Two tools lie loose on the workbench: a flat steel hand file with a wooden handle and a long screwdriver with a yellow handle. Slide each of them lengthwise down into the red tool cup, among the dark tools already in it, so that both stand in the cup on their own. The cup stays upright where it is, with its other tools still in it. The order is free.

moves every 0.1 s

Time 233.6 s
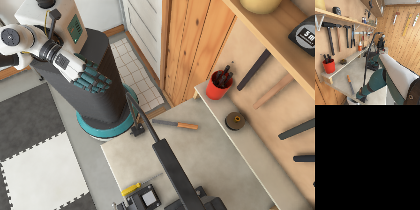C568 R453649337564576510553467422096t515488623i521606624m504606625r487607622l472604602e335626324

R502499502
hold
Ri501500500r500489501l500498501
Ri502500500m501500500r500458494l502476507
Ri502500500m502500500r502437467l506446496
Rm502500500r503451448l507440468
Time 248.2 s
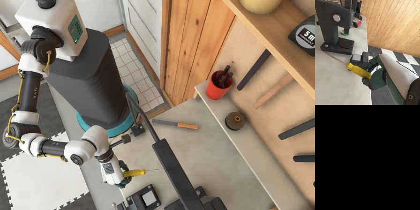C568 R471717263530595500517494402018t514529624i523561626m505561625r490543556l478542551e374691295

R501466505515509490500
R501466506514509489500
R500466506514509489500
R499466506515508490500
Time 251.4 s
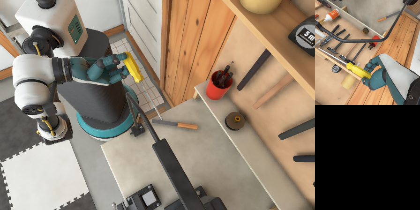C568 R482610324587458525541591513017t515529624i523561626m505561625r490543556l478542551e411679299

R532503546519499501500
R532508546520500502500t502528489i498482492m501486494
R530510546519501503500
R527512544519501504500
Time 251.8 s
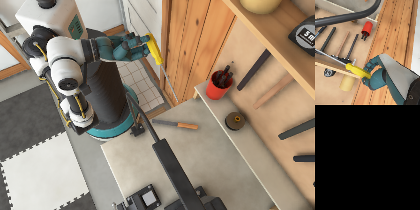C568 R494613339588455514538586534017t514528624i524560625m506561625r490543556l478542551e430684310

R525512543519501505500
R523511538519502505500
R523511535519501505500
R524511531519500506500
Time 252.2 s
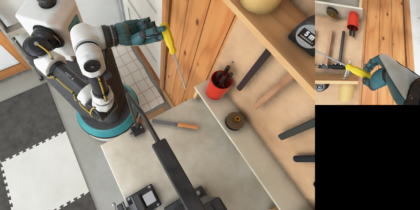C568 R504619355591459500534576556017t513528624i524560625m507561625r490543556l478542551e445690326

R525510527518500506500
R528509523518500507500t504529489i496483493
R530510521518499507500
R533510519518498508500
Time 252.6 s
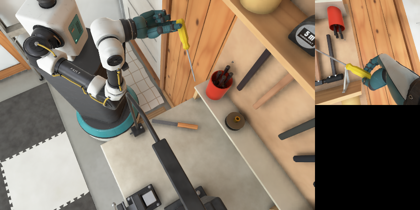C568 R517624365595472491525560576017t513528624i522560625m507561625r490543556l478542551e452694339

R535509517517497508500
R536508516517497509500
R536508516517498509500
R536509516517498509500t505529489
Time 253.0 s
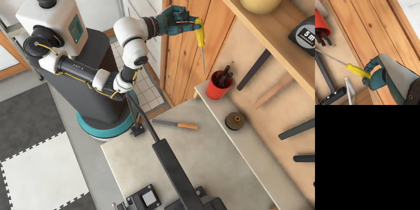C568 R533629371599487489516542589017t514528624i522560625m507561625r490543556l478542551e457694349

R536509516517499509500
R536509514517499509500
R536510512517500510500
R537513507516500510500
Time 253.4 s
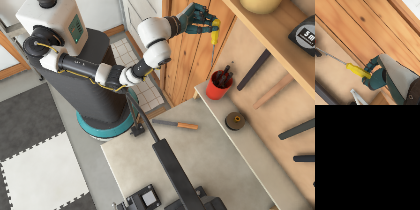C568 R546634375599502488511524596017t515528624i522560625m507561625r490543556l478542551e459690355

R537515503516501510500
R534516496514501510500
R529516492511501508500
R516509493506501504500
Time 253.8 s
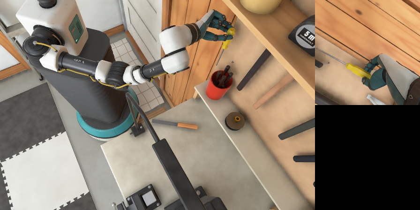C568 R562642374598519489510505599017t515528624i522560625m507561625r490543556l478542551e461685356

Ri499483494
hold
hold
hold
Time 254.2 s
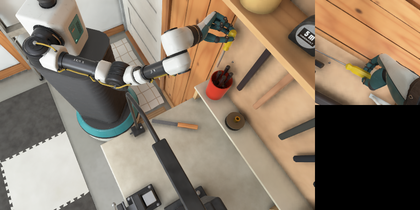C568 R562642373597519489510504599017t515528624i524560626m507561625r490543556l478542551e461685356

hold
R501503493500499499500
R502509485501498497500
R502518486
